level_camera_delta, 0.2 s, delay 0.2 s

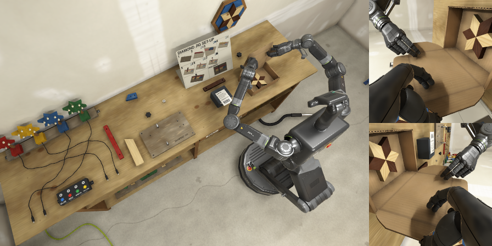R 588 1207 1028, -48 64 60, -78 0 -63, 53, tips 12 12 124, 23 80 125, 7 80 125, -10 41 66, -21 39 59. L 396 1207 913, -30 64 71, -92 0 -39, 53, tips 12 -12 124, 24 -80 125, 7 -80 125, -10 -40 67, -21 -39 60. Base. Camera 1409, -2 93 37, 100 3 0

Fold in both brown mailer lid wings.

R493504489500526500497t507504501i500500500m499500500r500500500l500500500 L513504500500475500497t505497501i500500500m499499501r500499500l501500500
